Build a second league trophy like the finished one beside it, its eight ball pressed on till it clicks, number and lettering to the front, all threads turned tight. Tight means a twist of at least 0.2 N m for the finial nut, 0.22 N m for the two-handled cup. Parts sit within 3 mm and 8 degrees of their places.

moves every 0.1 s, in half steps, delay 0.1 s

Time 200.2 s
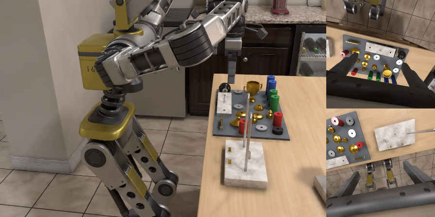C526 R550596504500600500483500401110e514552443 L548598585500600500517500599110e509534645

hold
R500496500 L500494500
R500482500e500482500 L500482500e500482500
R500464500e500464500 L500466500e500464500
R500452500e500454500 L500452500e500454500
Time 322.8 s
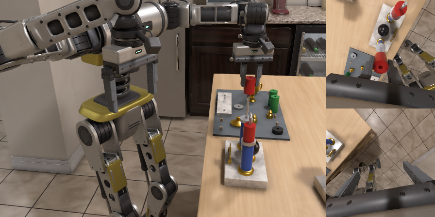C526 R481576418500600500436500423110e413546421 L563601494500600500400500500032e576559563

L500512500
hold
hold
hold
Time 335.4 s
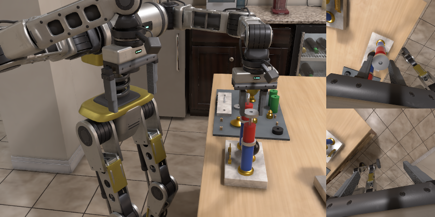C526 R481576418500600500436500423110e413546421 L557608460500600500400500500040e562561532

L500538500
L500534500
L500522500
L500510500500500500513
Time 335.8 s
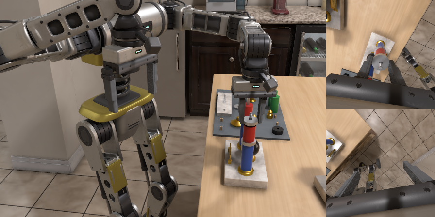C526 R481576418500600500436500423110e413546421 L557615460500600500400500500040e562564532

hold
L500502500
hold
hold
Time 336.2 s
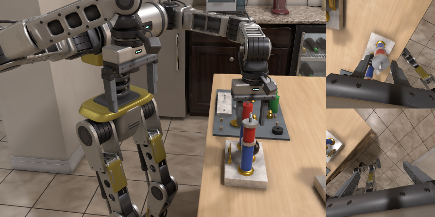C526 R481576418500600500436500423110e413546421 L557616460500600500400500500053e562565532

hold
L500482500
L500464506500498500500
L507460534500492500500
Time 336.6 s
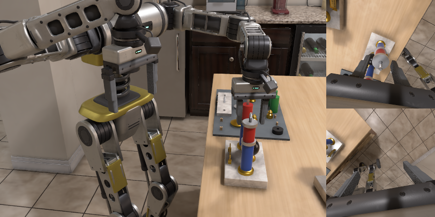C526 R481576418500600500436500423110e413546421 L557612460500600500400500500053e562563532

L517468567501486501500
L524480592501482501500
L520492602501482501505
L516502607503482500500
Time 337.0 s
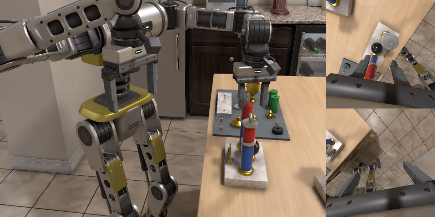C526 R481576418500600500436500423110e413546421 L561608478500600500401500488058e571562549

L510508607503480500500
L505514607501480501500
L500522606501480501500e514504603
L502532605501478501500e506508603
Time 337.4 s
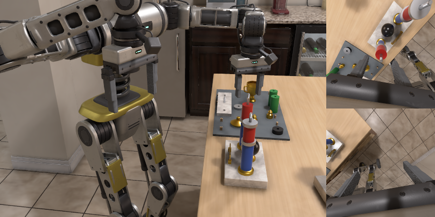C526 R481576418500600500436500423110e413546421 L563610501500600500403500474058e577563571

L506540600501474501500
L511548597501474501500
L515552596503474500500
L515552593503474500500
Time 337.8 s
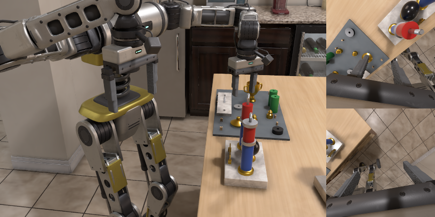C526 R481576418500600500436500423110e413546421 L565620522500600501410500456058e575567593

L517552591501474501500
L517554591500474500500
L517554591500474500500
L517554591500474500500
